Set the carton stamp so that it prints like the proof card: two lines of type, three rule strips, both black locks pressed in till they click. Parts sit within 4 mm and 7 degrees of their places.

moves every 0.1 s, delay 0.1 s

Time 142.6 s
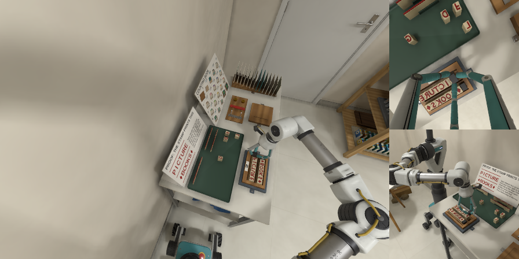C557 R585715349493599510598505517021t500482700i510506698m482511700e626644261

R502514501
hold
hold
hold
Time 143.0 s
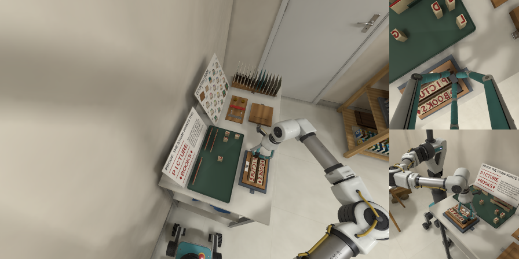C557 R588719350493599510598505517022t500481700i510506698m482511700e627645260

R497501496498499500500
R496502494496498500500
R496504494
R497504496
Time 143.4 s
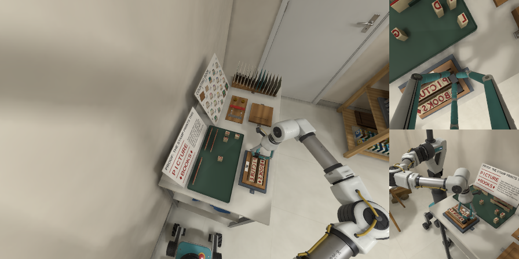C557 R587720349493599508598505518022t500481700i510506698m482511700e626645261

R499503498499500499500
R500502499499500498500
R498502500498500496500
R496502500498500494500
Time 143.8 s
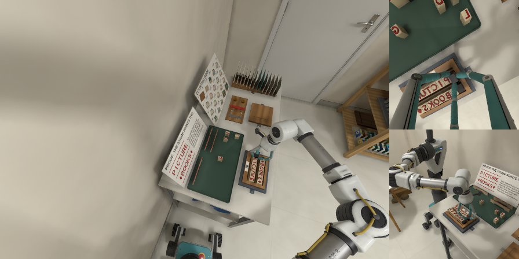C557 R587721348494600506598505519022t500481700i510506698m482511700e626645261

R495502500498500493500
R495501500498500494500
R497500500499500496500
hold
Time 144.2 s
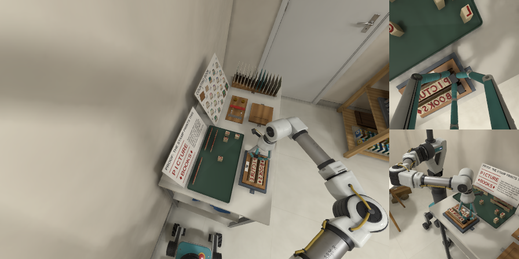C557 R587722348501600504598499519022t500481700i510506698m482511699e624644265

R499499499500500499500
hold
R498498499
Rt500504499m504495499
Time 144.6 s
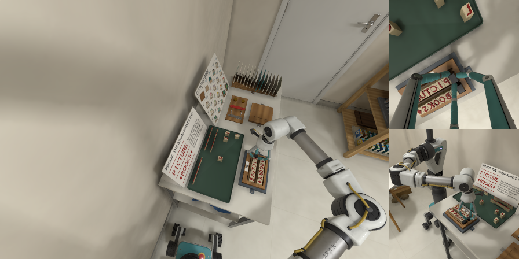C557 R587723348503600503598497519022t500481700i510506698m482511699e623644265

R499499500t500501500m501498500
R499500499t500499500m499500500
Rt500499500i501501500m499500500
Rt500498499i502501500m499501499
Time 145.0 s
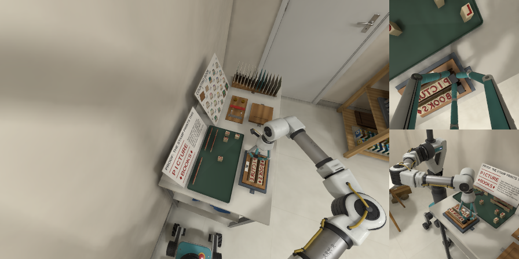C557 R587723348503600503598497519023t500480700i510506698m481512700e623644266

R499498499t500498500i503502500m498501500
R499495499t500497500i504502500m497502500
R498487500m496502500
R495480501500501500500m496502500
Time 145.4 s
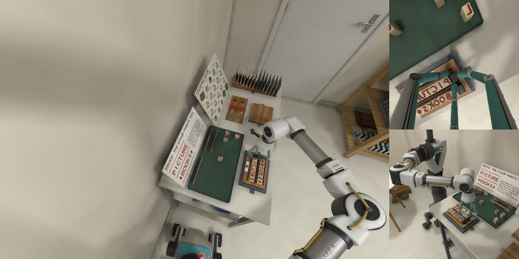C557 R587723348503600503598497519028t500478700i513508698m481512699e623644265

R485479506500504500500i503501501m499500500
R472484513500507500500i504502501m502498500
R457492521500511501500i504502501m503498500
R448497526500513501500e467497537
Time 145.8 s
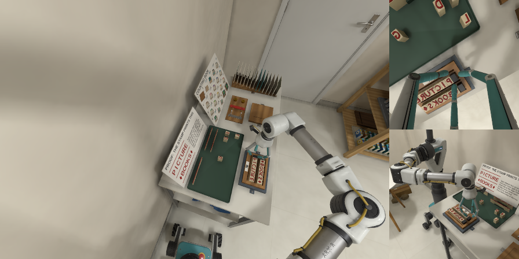C557 R583717350502600503599497515033t500476700i517510698m478513699e620641268

R443501528499515501500i502501501e462498538
R442501528500515501500
R441501529500515501500
R441502528500515501500
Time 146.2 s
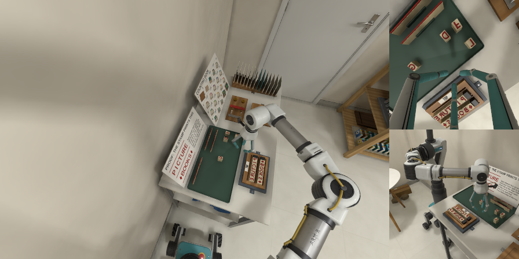C557 R565717360502600501600498498034t500476700i520512699m480512699e608640281

R442502528500515501500
R443502528500515501500
R446502526500514501500
R452504523500513501500
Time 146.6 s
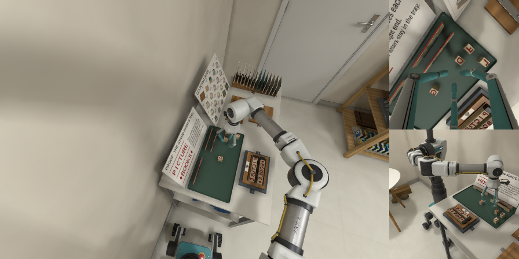C557 R545718370501600500598499480034t500476700i520512699m480512699e591642293

R466509516500509500500
R481511509501505500500
R493510503501502500500
R498505500
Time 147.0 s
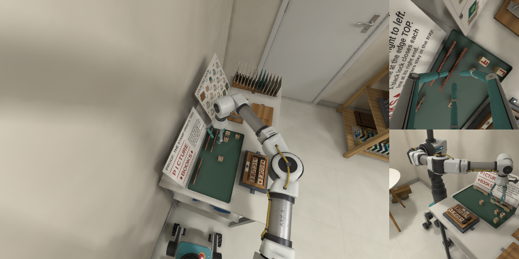C557 R532721376500600499595500468034t500476700i520512699m480512699e578644299

hold
hold
hold
R499501500t500506499i496498500m504497500
R498504501
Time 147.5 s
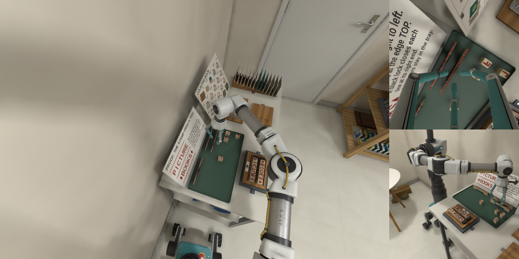C557 R532722376500600500595500468034t500476700i520512699m480512699e578645300

R498507500t500506500i496497500m504497500
R498508500t500502499i498498499m502499499
R499508499t500504499i495497498m505497498
R499507499t500501500i499500500m501500500
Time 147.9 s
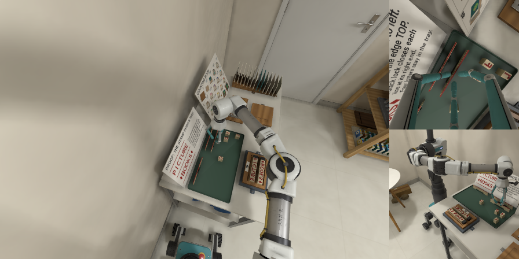C557 R531725377500600500595500468022t500483699i516509699m485509699e578647300

Rt500503499i496498499m504498499
R499502499t500502500
Rt500500501i500500501m500500501
Rt500497502i503502502m497502502
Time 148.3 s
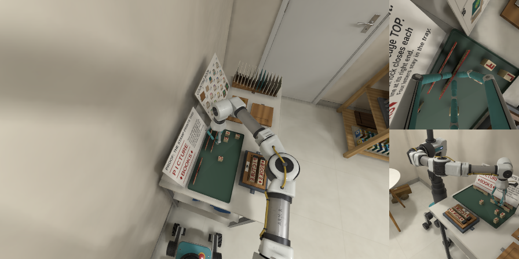C557 R531727377500600500595500468014t500486698i512507698m489507698e578648300

Rt500497501
Rt500503500i498499500m501499500
Rt500506500i495497500m504497500
hold
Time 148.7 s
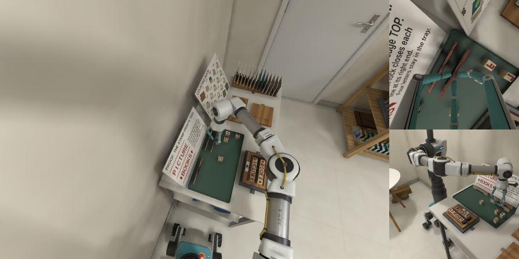C557 R531727377500600500595500468016t500486700i513507700m487508699e578648300

Rt500506500i496498500m504498500
Rt500506500i495497500m504498500
Rt500501500m505498500
Rt500500499i495496500m500499500
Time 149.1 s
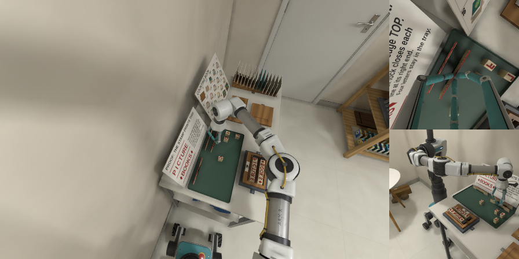C557 R531727377500600500595500468006t500491701i508505700m491506700e578648300

Rt500505498i498498499m502498499
Rt500509497i495496497m505496497
Rt500508498
Ri495495497
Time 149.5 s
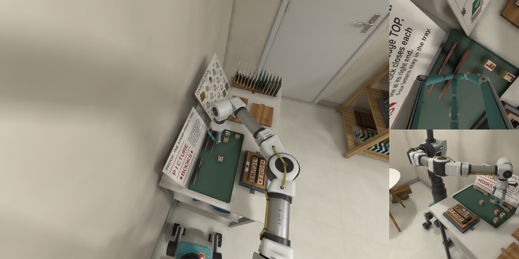C557 R531727377500600500595500468003t500492700i505505700m494505699e578648300

Ri496495498
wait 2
R499497499
R499489499
R499478499
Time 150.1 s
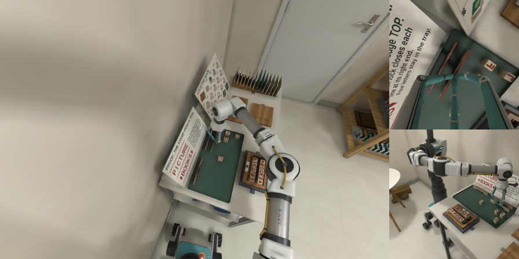C557 R531727377500600500595500468003t500492700i505505699m494505699e578648300

R500464498
R503457494
R512462485500500499500e515477490
R523474474
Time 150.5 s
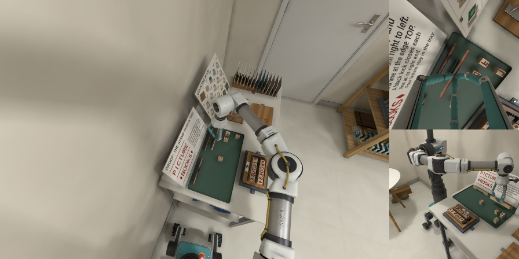C557 R532717376500600500595500468002t500492700i505505699m494505699e578643299

R534487465501500499500
R541494459501500499500
R544498455501500499500
R544499454
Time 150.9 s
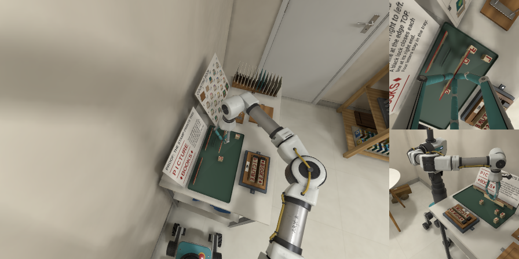C557 R542711367501600502595500468002t500492700i505505699m494505699e593637291

R544499454500500499500
R543499455500500499500
R544498454501500498500
R543499455
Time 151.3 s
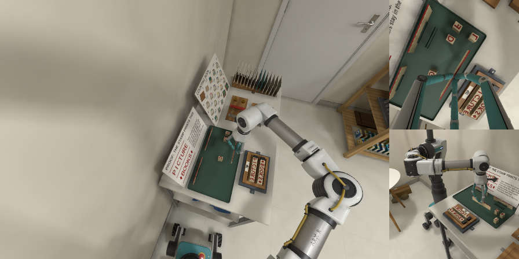C557 R558711351502600503595499468002t500492700i505505699m494505699e610636278

R540499458e536503456
R535501463500500499500t500507498i497495498m504497499e530504460
R524506474e520504472
R513511484
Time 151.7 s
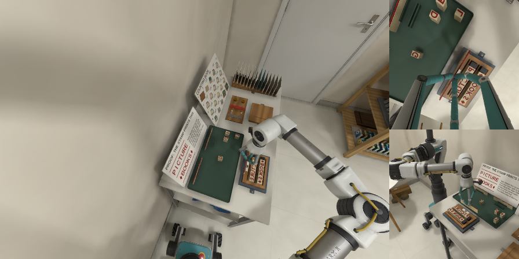C557 R572711337503600505595498468002t500492700i505505699m494505699e624637263

R504509494
hold
hold
R499499500
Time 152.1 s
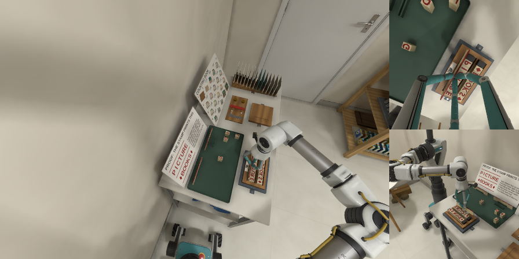C557 R576714333504600504595498468003t500492700i505505699m494505699e626638259

hold
hold
hold
R499503498500502497500
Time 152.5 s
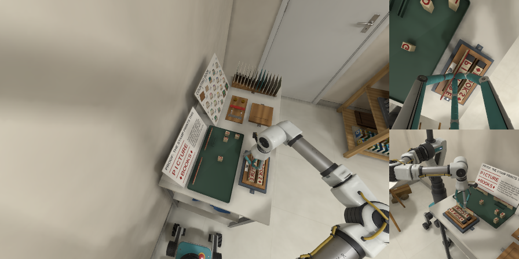C557 R576714333504600504595498468003t500492700i505505699m494505699e626638259

R499508498501503495500
R499510498
R499509498500501497500
R499506499
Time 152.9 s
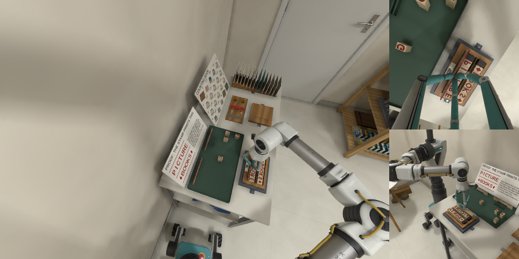C557 R576717333508600505594494465003t500492700i505505699m494505699e626638260

R498504499500500500500
R498502500
R498501499501500502500
R499501498501500504500
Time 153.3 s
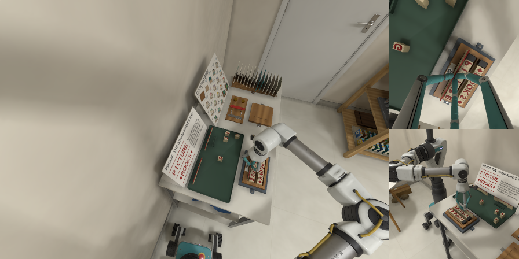C557 R576719333508600505594494465003t500492700i505505699m494505699e625639260

R500501497500500505500
R501502497499500505500
R501502498497500505500
R501502500496500505500
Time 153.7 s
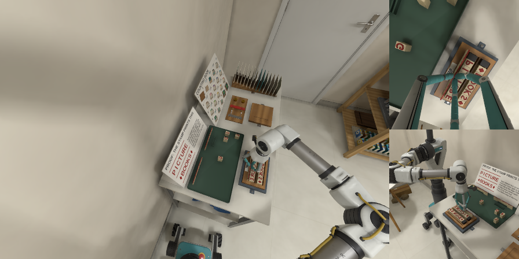C557 R576720332503600504594499465003t500492700i505505699m494505699e627640258

R501502501496500505500
R501501501
hold
hold
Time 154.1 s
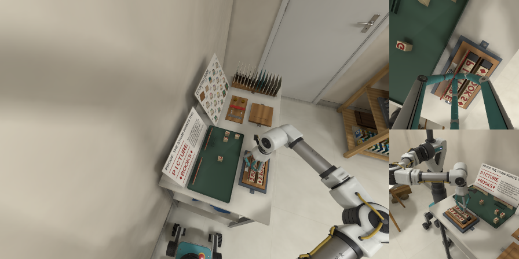C557 R576721332498600500594502465002t500492700i505505699m494505699e627642258

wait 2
Ri497496499m502496499
Rt500506498m502497499
Rt500502499i499499499m501499499
Rt500499500i501500500m500501500
Rt500499500i501500500m499501500
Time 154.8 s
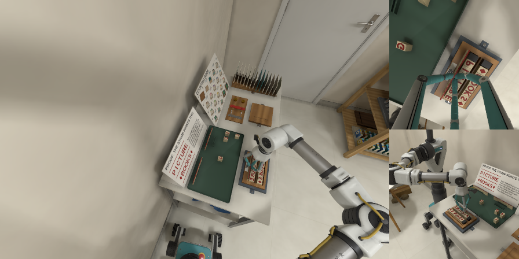C557 R577721333498600500594502465003t500492700i505505699m494506699e627642258

Rt500498500i502501500m498501500
Rt500498500i503501500m497501500
Rt500495500i506503500m495502500
Rt500494499i507503500m494502500
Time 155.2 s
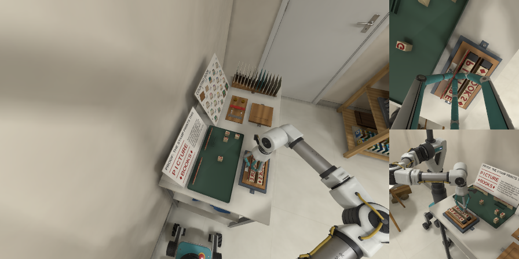C557 R577721333498600500594502465008t500489700i507506699m492507699e627642258

hold
Rm497500500
R499498500i502500500
R498492500
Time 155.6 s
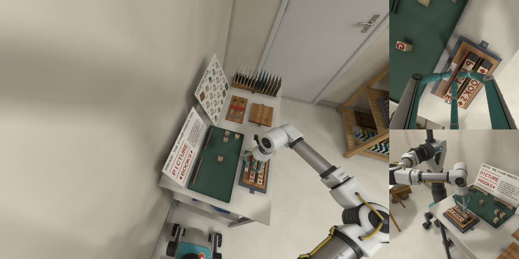C557 R577721333498600500594502465020t500483699i513509699m486509699e627642258

R496485502
R486483509i500499500
R475488519500499499500
R463495529
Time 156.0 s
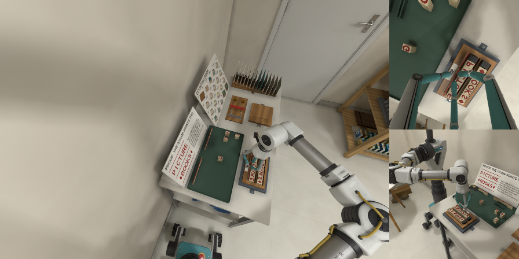C557 R574717335497600500594502465020t500483699i515508699m486508699e626641260

R456499536e467496542
R452501539e461497545
R451501539
R450502539500499499500
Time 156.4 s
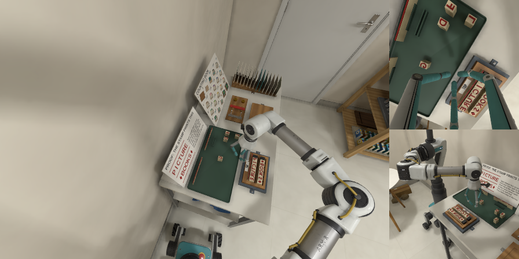C557 R560717347498600500594501466020t500483699i514508699m486508699e616639274

R451502539
R451501540
R451500539
R451501539502500499500
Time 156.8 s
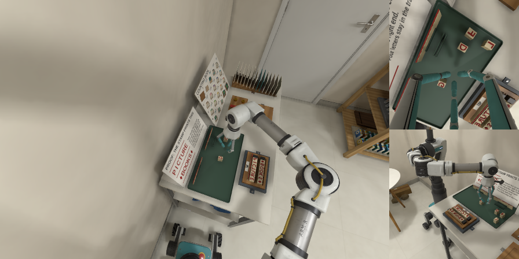C557 R543718361499600499594500467020t500483699i514508699m486508699e599640288

R451501539
R454502536502499499500
R459504532
R472508522
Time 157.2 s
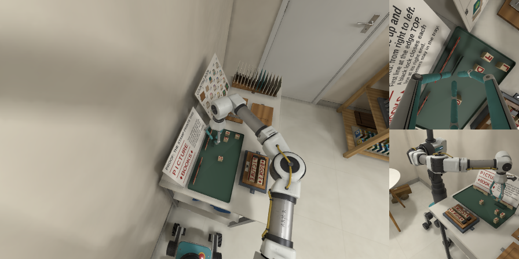C557 R527719374500600499595500468020t500483699i514508699m486508699e579643299

R484512513
R494510504
hold
R499500499
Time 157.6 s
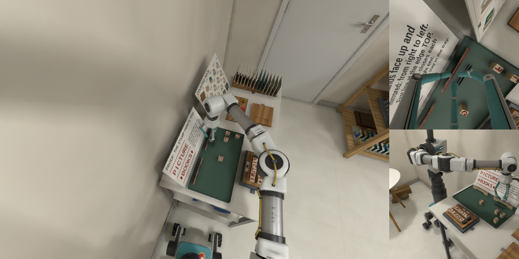C557 R522723379500600500595500468020t500483699i514508699m486508699e569646302

hold
hold
R500501501
R501504503
R501507503
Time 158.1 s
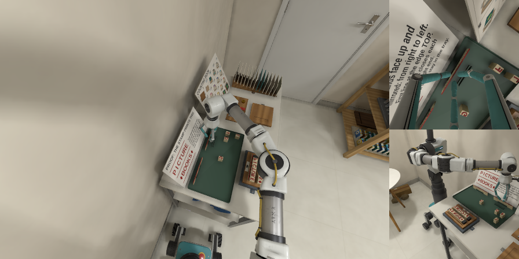C557 R522723379500600500595500468020t500483699i514508699m486508699e569646302

R501508501
R500508499
R499507498
R499505499
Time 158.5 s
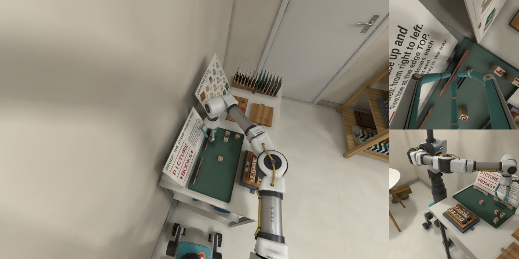C557 R523726380500600500595500468020t500483699i514508699m486508699e569648303

hold
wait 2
Rt500502500i498499500m502499500
Rt500504500i496498500m504498500
Rt500504500m504498500
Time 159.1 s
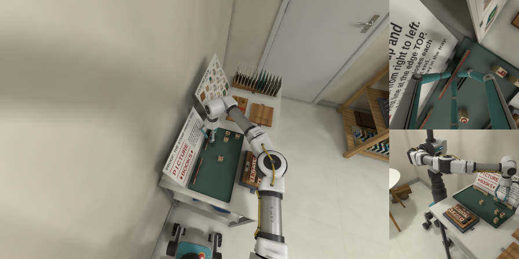C557 R523727380500600500595500468019t500484699i514508699m486508699e569649303

Rt500504500i496498500m504498500
Rt500504500i496498500m504498500
Rt500504500m504498500
Rt500504500i496498500m504497500
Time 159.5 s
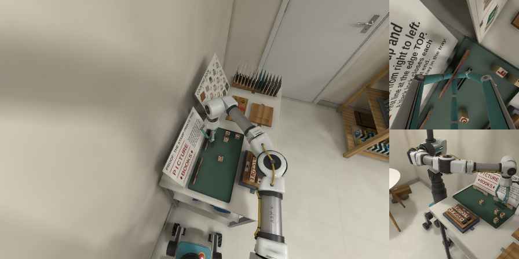C557 R523727380500600500595500468008t500489699i509505699m491505699e569649303

Rt500499500i501500500m504497500
Ri501500500m504497500
Rt500503499i497498499m503498499
Rt500507498i494496498m504497497
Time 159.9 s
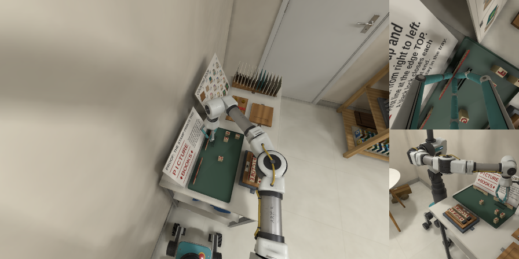C557 R523727380500600500595500468005t500489700i508505699m495504700e569649303

hold
Rm504496497
hold
R499497499m503496499
R499488499m503497499
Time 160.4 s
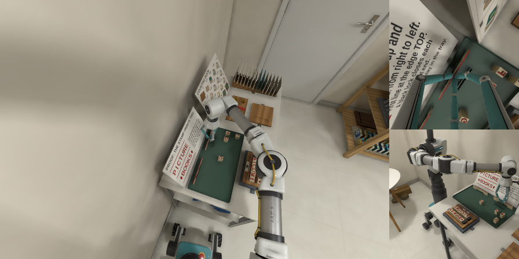C557 R523727380500600500595500468002t500491699i506504699m496504699e569649303

R499477498
R501462497
R505456493
R517462484
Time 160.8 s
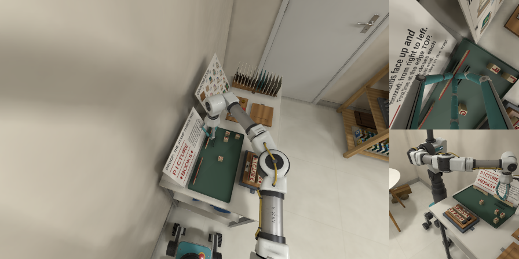C557 R523719380500600501595500468003t500491699i506504699m495504699e569645302

R530476473500500499500e540481484
R543489464
R550496459500500499500
R552499457i495498498
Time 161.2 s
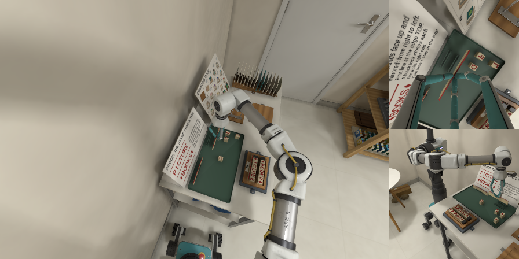C557 R534711371501600501595499468003t500491699i506504699m495504699e581638297

R552499457500500499500
R551499457
R551498457501500499500i496496499
R551498456e548499457
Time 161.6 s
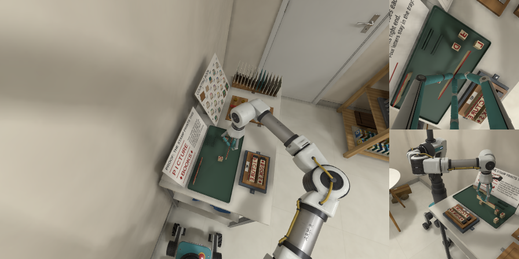C557 R552711357502600502595499468002t500491699i505505699m495504699e602636285

R551498456501500499500
R551499457
R550499458500500499500
R548500460
